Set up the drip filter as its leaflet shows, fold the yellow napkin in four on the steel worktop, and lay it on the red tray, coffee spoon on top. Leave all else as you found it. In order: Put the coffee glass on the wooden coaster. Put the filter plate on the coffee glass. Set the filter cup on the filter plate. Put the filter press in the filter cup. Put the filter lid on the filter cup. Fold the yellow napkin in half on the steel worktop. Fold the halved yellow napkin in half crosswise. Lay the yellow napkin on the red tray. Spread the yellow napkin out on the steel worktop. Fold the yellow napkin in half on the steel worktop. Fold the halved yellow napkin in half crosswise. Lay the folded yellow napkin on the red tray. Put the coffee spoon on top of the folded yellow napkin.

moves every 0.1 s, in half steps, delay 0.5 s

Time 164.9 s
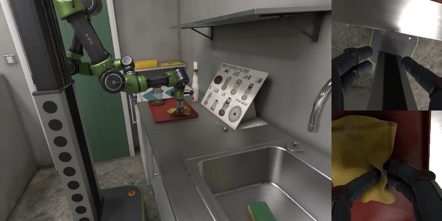C521 R516608509499600506510506401000t500486644i512501646m488501645e441543452 L448595534500600500532500405040t500529646i512472647m488472647e356537548

hold
R499490498
R499478498
R499464498
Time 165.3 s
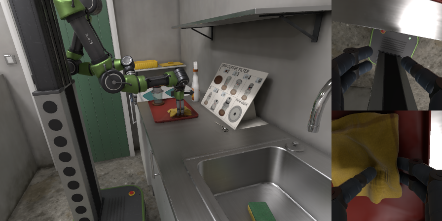C521 R516608509499600506510506401030t500475646i512522647m488522647e441543452 L448595534500600500532500405040t500529646i512472647m488472647e356537548

R501452497497500499500
R502450495493500499500
R506452493491500499500
R506464493491500499500
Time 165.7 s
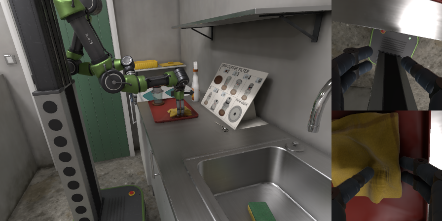C521 R517608509499600506510506401035t500473646i512526647m488526647e441543452 L448595534500600500532500405040t500529646i512472647m488472647e356537548

R505478496
hold
hold
hold
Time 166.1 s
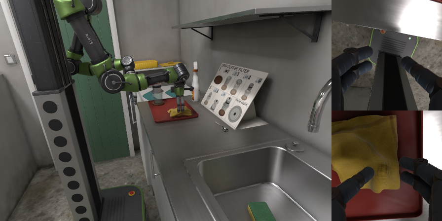C521 R517601509500600504510504401036t500473646i512526647m488526647e441543452 L448595534500600500532500405040t500529646i512472647m488472647e356537548

R497498499
R498498496500502500500t500497500i500502500m500502500
R513498484502512499500
R530500468504524498500
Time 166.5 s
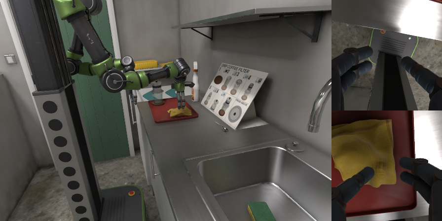C521 R518597508500600501510501400036t500473646i512526647m488526647e442543453 L448595534500600500532500405040t500529646i512472647m488472647e356537548

R554500443505542496500
R572500424507558495500
R588498409507570495500
R594498402508576494500
R597498399508578494500
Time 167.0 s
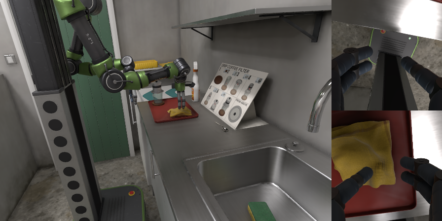C521 R519597507500600501507501400039t500471646i512527647m488528647e442543453 L448595534500600500532500405040t500529646i512472647m488472647e356537548

R597498399508578494500
R597500401508578492500
R597506405506578493500
R598514414506576493500
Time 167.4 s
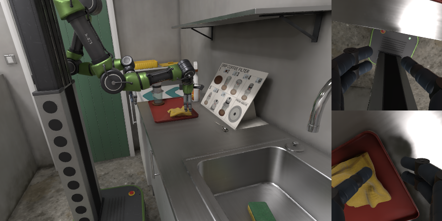C521 R531597495503600504474505403040t500471646i512528647m488528647e443543449 L448595534500600500532500405040t500529646i512472647m488472647e356537548

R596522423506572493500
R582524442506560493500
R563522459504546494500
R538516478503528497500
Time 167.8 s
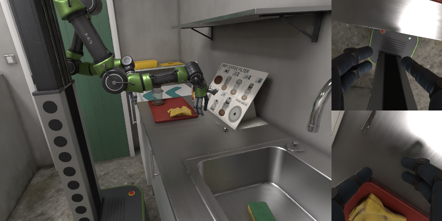C521 R548597479508599507436510424040t500471646i512528647m488528647e446542446 L448595534500600500532500405040t500529646i512472647m488472647e356537548

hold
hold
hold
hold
